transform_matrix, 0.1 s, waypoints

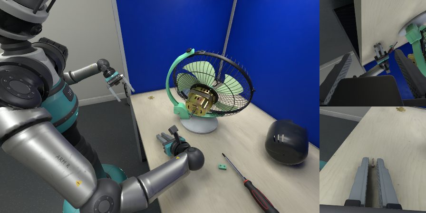R 384 -71 13, -18 90 -40, 98 20 1, 14. L 273 200 97, 39 -75 -53, 89 17 42, 80. Camera 256 -515 507, 22 78 -58, 95 -30 -3
right matrix: -0.086 0.979 -0.183 0.384 0.392 0.202 0.897 -0.071 0.916 0.005 -0.401 0.013; gripper: 0.014
left matrix: 0.220 0.893 0.392 0.273 0.640 0.172 -0.749 0.200 -0.736 0.416 -0.534 0.097; gripper: 0.080

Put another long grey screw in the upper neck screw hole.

right matrix: -0.077 0.983 -0.165 0.386 0.401 0.182 0.898 -0.071 0.913 0.003 -0.409 0.010; gripper: 0.000
left matrix: 0.220 0.893 0.392 0.273 0.640 0.171 -0.749 0.200 -0.737 0.415 -0.534 0.097
